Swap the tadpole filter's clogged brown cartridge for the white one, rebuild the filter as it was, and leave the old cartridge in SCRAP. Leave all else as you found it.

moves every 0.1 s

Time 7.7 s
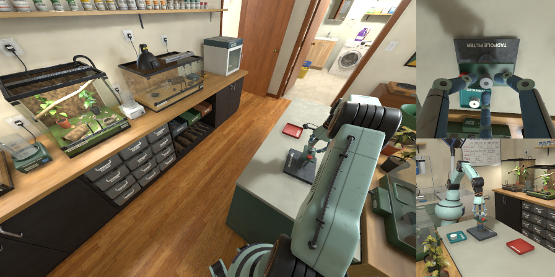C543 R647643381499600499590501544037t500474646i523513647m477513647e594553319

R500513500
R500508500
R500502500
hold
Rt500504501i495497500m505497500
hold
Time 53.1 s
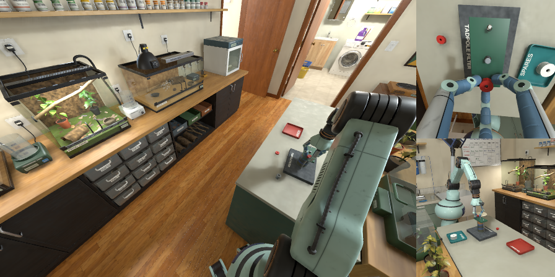C543 R641648372499600501548501412023t500482646i517510647m482510646e589544315

R500500500500496500500
R500500500500478500500t500509496i485492493m514492494
R500500500500458500500t500510495i485492492m515493493
R500499500501449500500i486491493
R500499500501447500500t500511494i485489491m518493491
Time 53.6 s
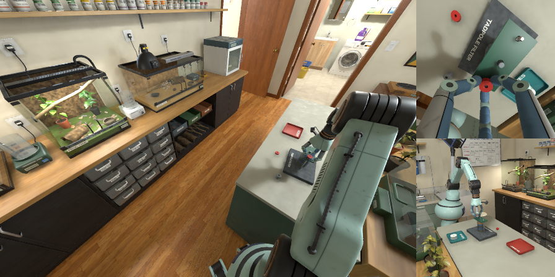C543 R641648372499600500590501456020t500483646i515510646m482508646e589545315

R501500500500446500500t500513494i483488490m520492490
R500500501500446500500t500514493i481487489m522492488
R500499501501447500500i482488489
R500499500501447500500
R501499500500447500500
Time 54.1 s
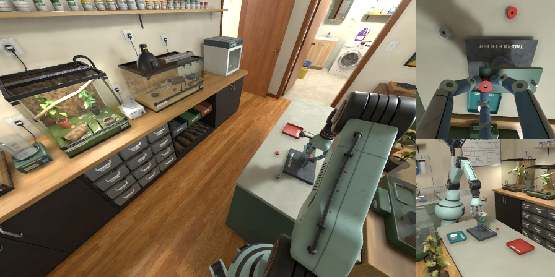C543 R641648372500600500585501553020t500483646i515509646m483508646e589545315

R501499501500447500500
R500499501500447500500
R500499501501447500500
R500499501501447500500
R501499501500447500500
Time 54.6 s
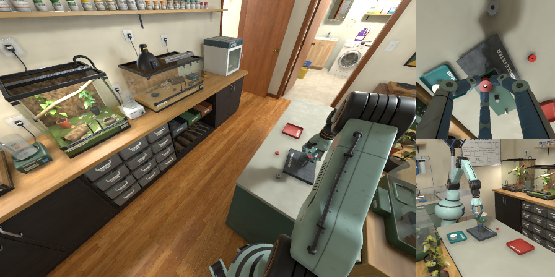C543 R641648372500600499501501600020t500482646i515508646m483508646e589545315

R501499501500447500500t500515492i483488489
R500499501501447500500
R500499501501447500500
R500499501500447500500
R500499501500446500500
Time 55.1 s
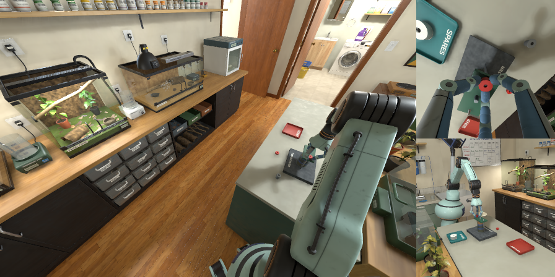C543 R641648372500600499416501555020t500482646i516508646m484508646e589545315

R500499501500447500500
R500499501501447500500
R500499501501447500500
R500499501501447500500
R499499500500450500500t500511495i484491492m515493493
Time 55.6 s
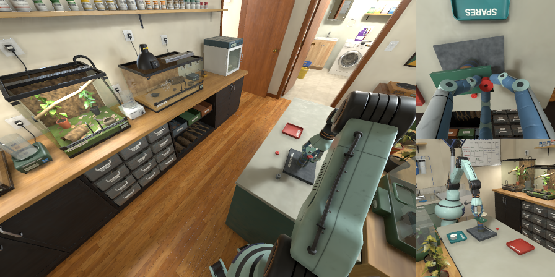C543 R641648372500600500409501459020t500483645i517508646m485509646e589544315

R499499500500467500500t500504499i494497498m505497498
R500499500500489500500t500499500i501500500m499500500
R500499500500519500500t500497500i502501500m497502500
R500500500500543500500t500496499i503502499m497502499
R500500500500553500500
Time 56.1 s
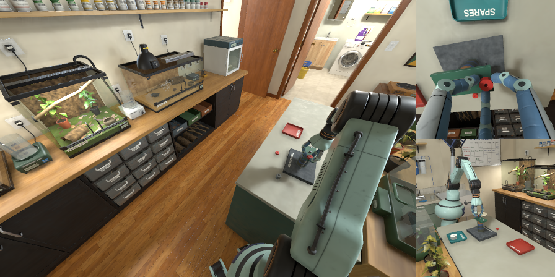C543 R641648372501600500402501480027t500479646i520509646m482511646e589544315

R500500500500556500500t500498500m498501500
R500500500499556500500t500498501i502502500m498501501
R500500500499556500500t500498501m498501501
R500500500500555500500t500498501i501502501
R500500500500555500500
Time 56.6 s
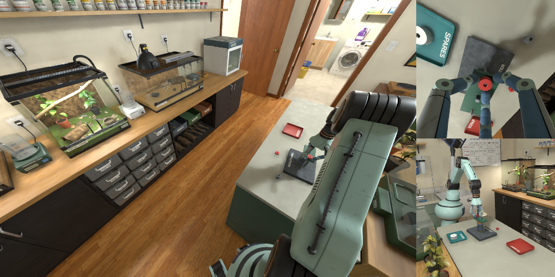C543 R641648372500600500434500575033t500476646i522512647m480512646e589544315

R500500500499555500500m499501500
R500500500499556500500
R500500500500556500500
R500500500500555500500
R500500500500556500500
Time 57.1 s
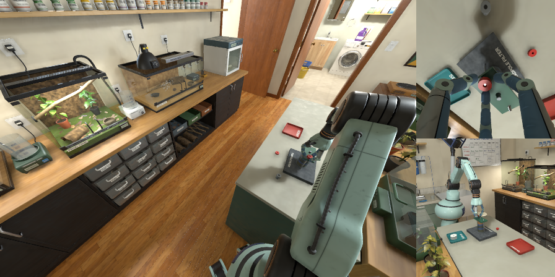C543 R641648372500600499532501595034t500476647i522512647m479513646e589545315

R500500500500556500500
R500500500500555500500
R500500500499555500500
R500500500499555500500
R500500500500556500500
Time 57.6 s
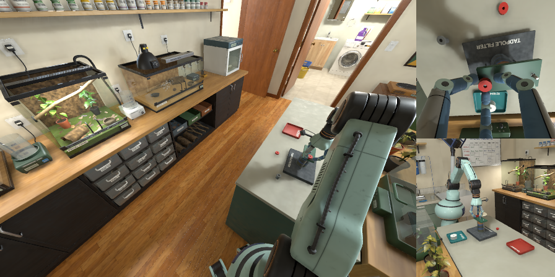C543 R641648372499600500598501519034t500476647i522512647m479513646e589545315

R500500500500555500500
R500500500500555500500
R500500500500556500500
R500500500500555500500
R500500500499555500500
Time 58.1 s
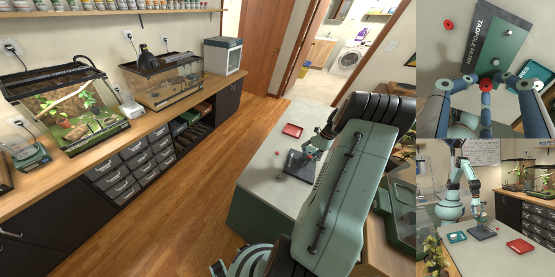C543 R641648372499600501566501425034t500476647i522512647m479513646e589544315

R500500500499555500500
R500500500500556500500
R500500500500555499500
R500500500499555500500
R499500500499552500500t500505500i494497499m504498500
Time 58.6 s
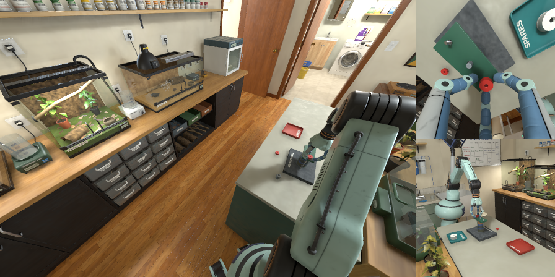C543 R641648372500600501468500405034t500476647i522512647m479513646e589544315

R500500500500534500500
R500500500500514500500t500505500m504498500
R500500500500505500500t500505500i500501500m504497500
Rt500505500i500501500m504497500
Rt500500499m501499500
Rt500505497i491495496m506496496
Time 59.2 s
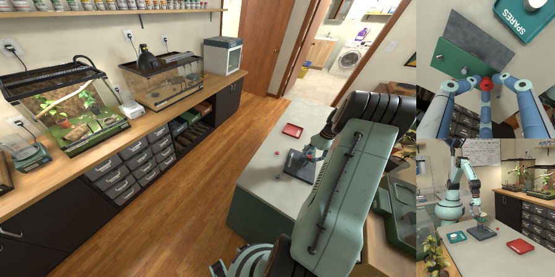C543 R641648372500600501448501415024t500482647i519511647m483510647e589544315

R500500499500496500500t500509495i486492493m511493493
R500500500500476500500t500508497i488493495m509495495
R500500500500456500500t500510496i488493494m511495495
R500499500500447500500t500511495i486492493m514495493
R500499500501445500500t500512494i484490491m516494492
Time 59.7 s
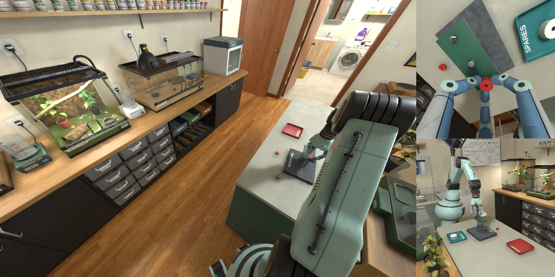C543 R641648372500600500499500400021t500483646i517510646m484508646e589544315

R500499500501444500500t500513493i483489490m518493490
R501499500500444500500t500514493i481487489m520492489
R501499500500444500500
R501499500501444500500m521492489
R501499500501445500500m521493489
